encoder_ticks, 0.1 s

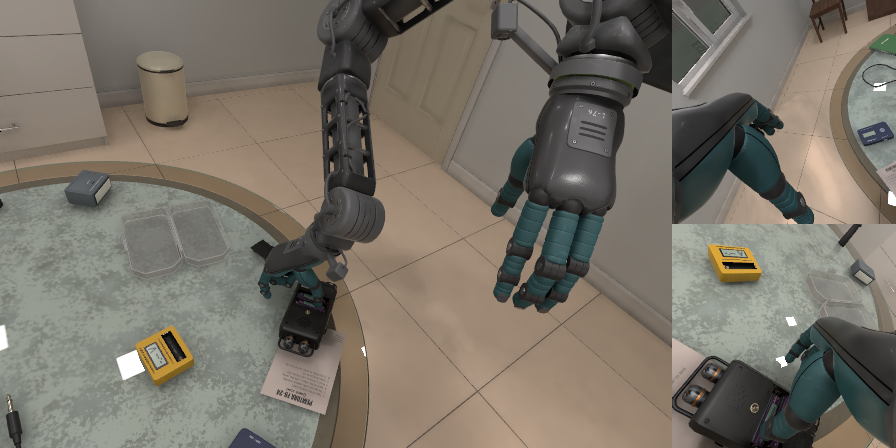R joints 10 48 -55 100 12 -79 119, 375 -313 36, -7 16 -98, 42 -89 -17, 55, tips 13 -2 124, 15 92 125, 6 44 74, -10 40 66. L joints 103 3 -107 114 70 -97 138, 385 -59 379, 0 -1 -100, -89 -45 0, 96, tips 15 12 123, 21 -106 124, 4 -106 125, -13 -107 122. Torso joints 506. Camera 720 -44 620, -64 -39 -67, -63 76 16
2163,2597,1421,3191,2184,1146,3397,55,13,-2,124,15,92,125,6,44,74,-10,40,66,3216,2078,830,3344,2843,944,3621,96,15,12,123,21,-106,124,4,-106,125,-13,-107,122,506

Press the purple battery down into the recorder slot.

2162,2595,1419,3194,2176,1135,3400,48,16,5,125,16,93,125,6,44,74,-10,40,66,3217,2079,831,3344,2843,944,3621,96,15,12,123,21,-106,124,4,-106,125,-13,-107,122,505
